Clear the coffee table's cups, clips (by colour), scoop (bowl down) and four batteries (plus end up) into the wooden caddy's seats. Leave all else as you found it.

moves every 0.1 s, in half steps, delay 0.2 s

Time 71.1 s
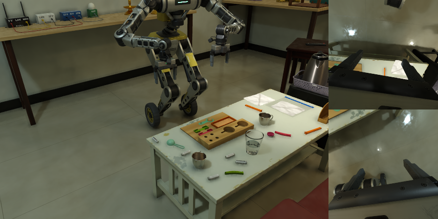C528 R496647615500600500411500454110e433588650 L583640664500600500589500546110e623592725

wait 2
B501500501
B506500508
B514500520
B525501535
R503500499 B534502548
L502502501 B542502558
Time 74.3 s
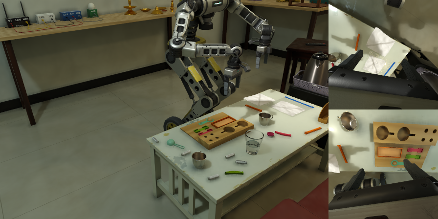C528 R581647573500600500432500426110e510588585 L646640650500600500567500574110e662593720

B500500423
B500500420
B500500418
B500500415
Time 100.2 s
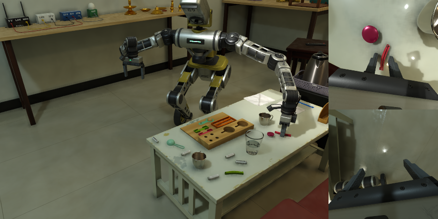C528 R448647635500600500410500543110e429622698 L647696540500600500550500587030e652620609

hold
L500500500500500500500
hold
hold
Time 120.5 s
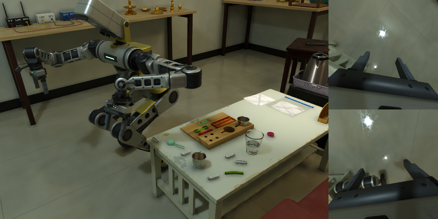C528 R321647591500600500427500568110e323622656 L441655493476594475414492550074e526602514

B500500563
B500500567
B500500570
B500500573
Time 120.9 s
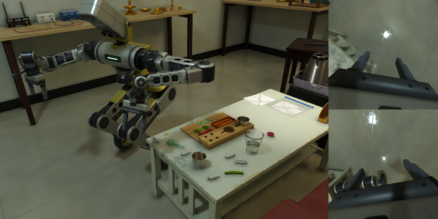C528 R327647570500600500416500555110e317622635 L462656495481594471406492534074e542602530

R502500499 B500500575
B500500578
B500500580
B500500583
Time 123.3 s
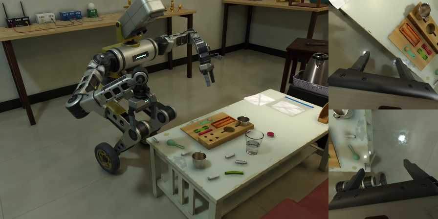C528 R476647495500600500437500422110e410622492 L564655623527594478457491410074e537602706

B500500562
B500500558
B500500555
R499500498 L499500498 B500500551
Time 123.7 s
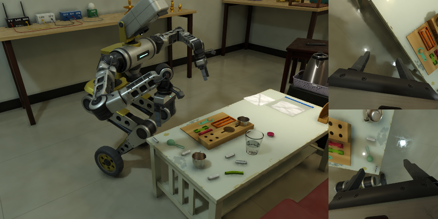C528 R498647504500600500454500411110e435622488 L560655647530594484475491404074e517602723

B500500547
B500500542
L502500499 B500500537
B500500533
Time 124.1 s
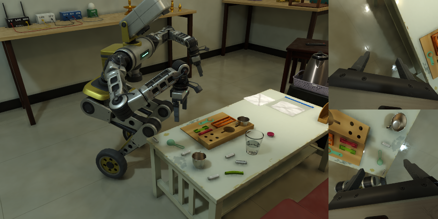C528 R515647514500600500468500405110e454622489 L554655664533594489490491401074e500602733

B500500528
R498500500 B500500523
B500500518
B500500514
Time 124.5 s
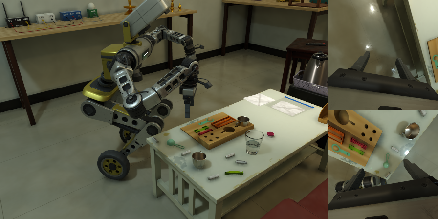C528 R525647522500600500477500403110e467622491 L549655675534594492500492400074e488602738

R500500498 L500500498 B500500509
hold
hold
hold
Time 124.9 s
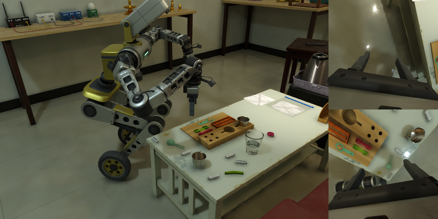C528 R528647525500600500482500402110e472622492 L546656680534594494504492400074e483602740

hold
R514514489502494498460e495494497
R531530479501486496460e493488493
R551548465503476493460e493486493
R567562454505468491462e502496500
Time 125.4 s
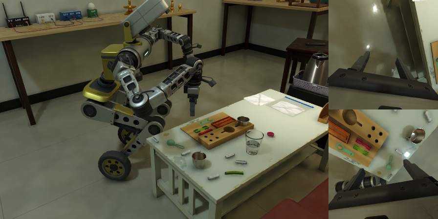C528 R528647525500600500482500402109e472622491 L546655679534594494504492400074e483602740

R578574445504464487500
R582578444502462488500
R584578444502462486500
R584580444500462486500
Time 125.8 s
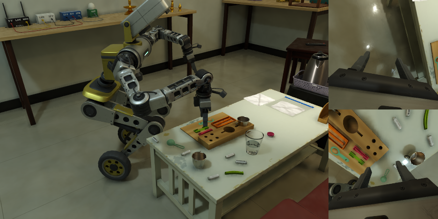C528 R542660515506600504504504400059e472621491 L546655679534594494504492400074e483602740

R582578444500462486500
R577572449500464486500
R560556460500472488500
R542538473498482490500
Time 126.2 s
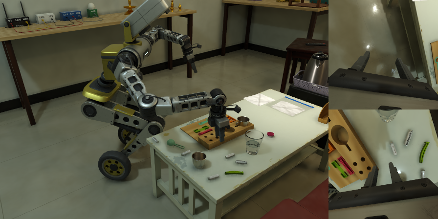C528 R560677503513599508532503405032e480626497 L546655679534594494504492400074e483602740

R522518488497490494500
R508506497
R502502500
hold
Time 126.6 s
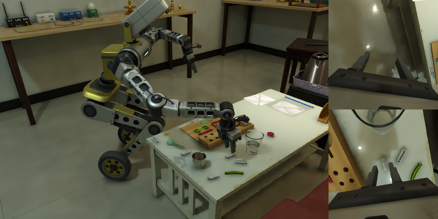C528 R569686497518598510546500411032e488628503 L546655679534594494504492400074e483602740

hold
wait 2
R500516500
R500534500502500500500
R500544502
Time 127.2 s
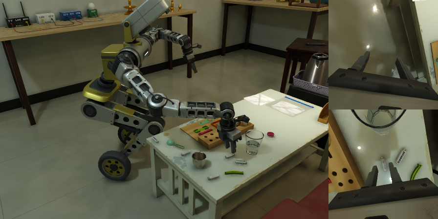C528 R569686497518598509546500411032e488628503 L546655679534594494504492400074e483602740

R500538500
R500524500
hold
R500500500
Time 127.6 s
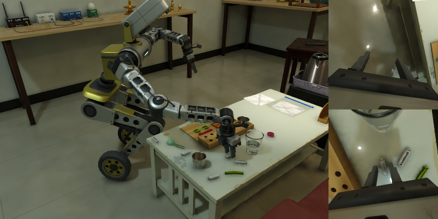C528 R569693497518598510546500411032e489631505 L546655679534594494504492400074e483602740

R500500498500500500476
hold
hold
hold
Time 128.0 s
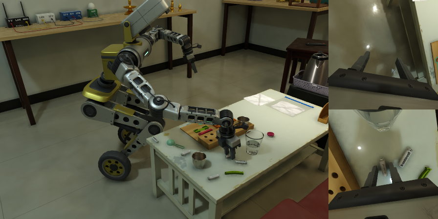C528 R569695497518598510546500411024e489631506 L546655679534594494504492400074e483602740

hold
R500500500500500500495
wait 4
R498478502500496500500
R494460503498486500500
R483454505498454502500
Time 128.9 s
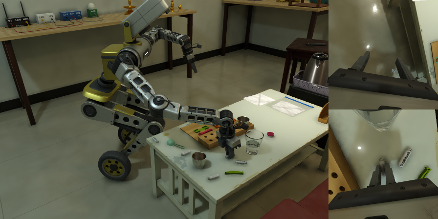C528 R569695497518598510547500412013e489631506 L546655679534594494504492400074e483602740

R467466509499422504500
R461480510500408502500
R463492510502408500500
R469502507502424500500
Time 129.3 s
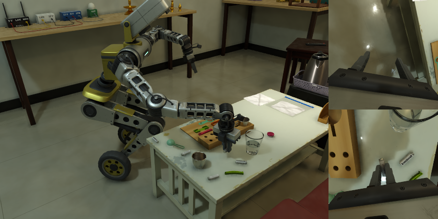C528 R564686498512598515577500437013e487629503 L546655679534594494504492400074e483602740

R479504506502446498500
R488504504502470498500
hold
hold
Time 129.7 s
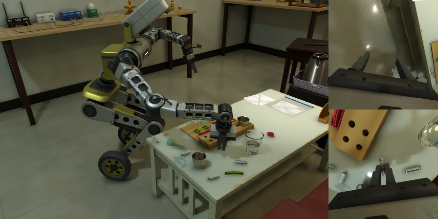C528 R559686500504598520598500481013e486628501 L546655679534594494504492400074e483602740

hold
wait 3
R500510498
R499520496500498502500
R499526496
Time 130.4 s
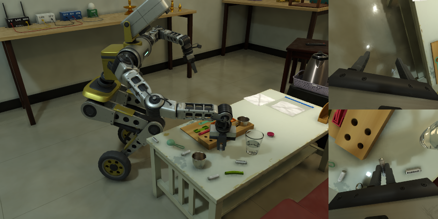C528 R559686500504598521598500482013e485628501 L546655679534594494504492400074e483602740

R500528500500498500500
R500528500
R500524500
R500514500
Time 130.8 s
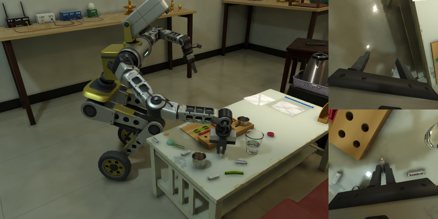C528 R558692500503598521599501484013e487630503 L546655679534594494504492400074e483602740

hold
hold
hold
R500498498500500500513
hold
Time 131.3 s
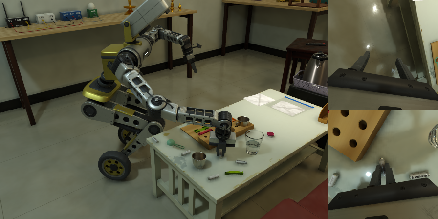C528 R558695500503598521599500484013e487631504 L546655679534594494504492400074e483602740

R500500500
hold
R500490500
R500470500
R502458502484500503500
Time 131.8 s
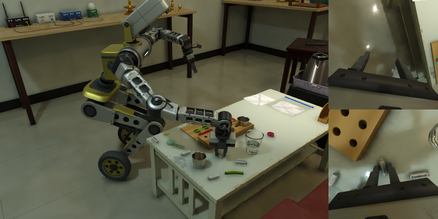C528 R558695499503598521599500484026e487631504 L546655679534594494504492400074e483602740

R501460504459500507500e500478490
R501472506441502510506e512476498
R501484506433502511500e527486514
R501492508433500513500
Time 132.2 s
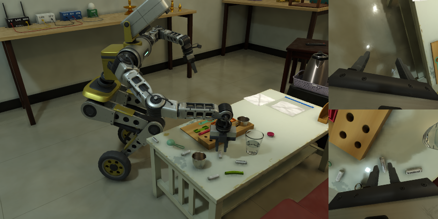C528 R559688500502599513599500484026e486628502 L546655679534594494504492400074e483602740

R501494506433500513500
R501496506441500510500
R503498506453500508500
R501498504470500505500
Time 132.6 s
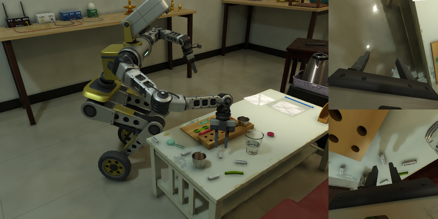C528 R559685501493594466599501483032e493626507 L546656679534594494504492400074e483602740

R500500502
R500500500498500500500
hold
hold
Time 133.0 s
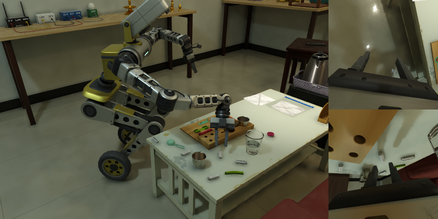C528 R559684502489579439598500483032e498628512 L546655679534594494504492400074e483602740

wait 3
R498518500
R498536502
R498546502
R500540500
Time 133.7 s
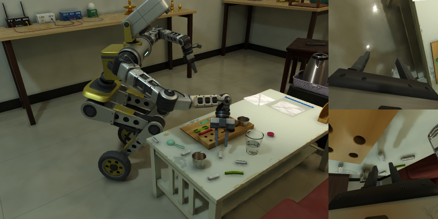C528 R559686502489579440598500483032e498628513 L546655679534594494504492400074e483602740

R500526500
hold
hold
R500500500500500500476
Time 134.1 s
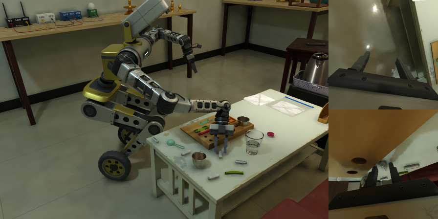C528 R559694502489579440598500483032e498632515 L546655679534594494504492400074e483602740

hold
hold
hold
hold
R500500500500500500495
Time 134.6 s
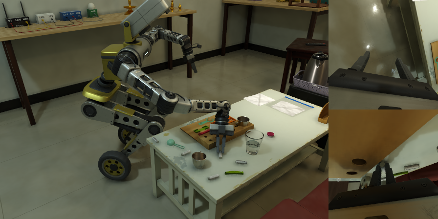C528 R559694502489579439598500483013e498632515 L546655679534594494504492400074e483602740

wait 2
R500480502502500498500
R501458504505502495500
R498438514517506481500
R494434527533508466500
R494446537546512458500
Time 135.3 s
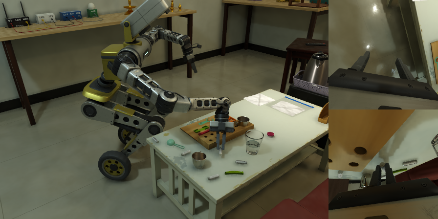C528 R559688503491581442598498482013e497630513 L546655679534594494504492400074e483602740

R493464542553516455500
R493476544558516456500e424496448
R493482546558516460500
R494488548561518464500
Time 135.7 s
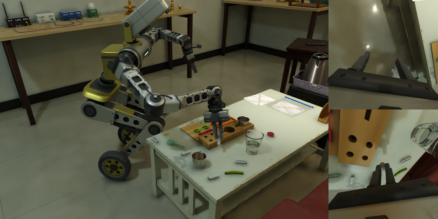C528 R557678511515595472592476468013e485627500 L546656679534594493504492400074e483602740

R491492546565516467500
R491494544568514470500
R491496546569514474500
R489498546567512479500
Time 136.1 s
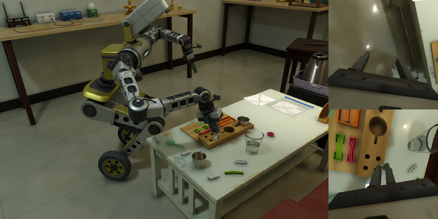C528 R556675521539592512580473446013e468628492 L546656679534594494504492400074e483602740

R489502542566510481500
R491508532555508487500
R495512521539506492500
R498508512521502494500
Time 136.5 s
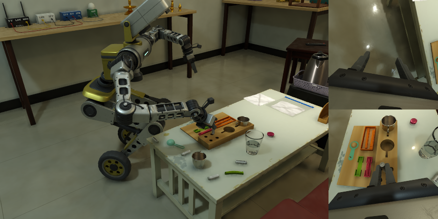C528 R554675530554570547571493430013e455629489 L546655679534594494504492400074e483602740

R499504504508500499500
hold
hold
hold
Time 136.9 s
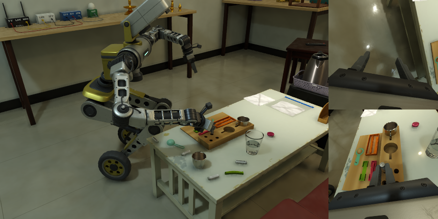C528 R553677532556561555570500429013e452632490 L546655679534594494504492400074e483602740

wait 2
R500510500500500502500
R500520502
R498528502500500502500
R498528500
R500526500
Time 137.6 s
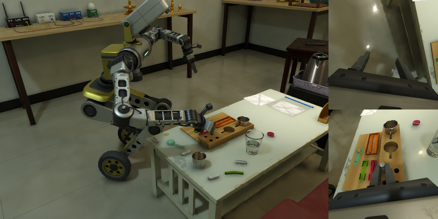C528 R553679532555562556570501429013e452633491 L546655679534594494504492400074e483602740

R500524500
R500514500
R500504500
hold
